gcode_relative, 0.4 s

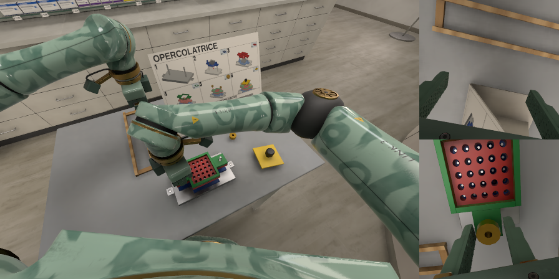R 301 105 93, 0 -1 -100, -80 -59 1, 37. L 480 244 149, 0 0 -100, 87 50 0, 100. Base. Camera 142 6 496, 58 5 -81, 8 -100 0

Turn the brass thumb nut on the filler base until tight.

T1 G91 G1 X0.5 Y0.0 Z0.2 A0.6 B0.7 C47.4 S36.6
